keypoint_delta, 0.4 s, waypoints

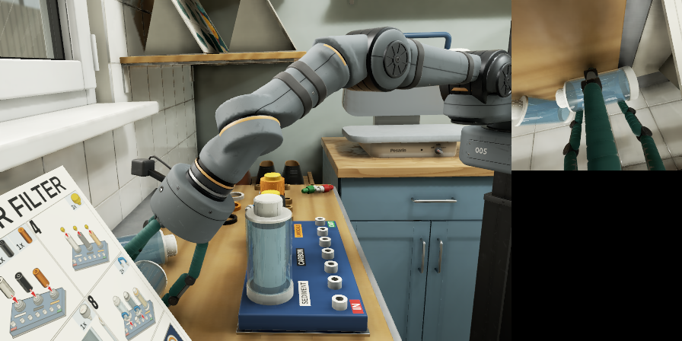R -193 309 550, -61 79 6, 31 31 -90, 91. Base. Camera 1207, -1 24 97, 100 3 0

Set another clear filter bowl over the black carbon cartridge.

R585404460495442539450479574 B500500500
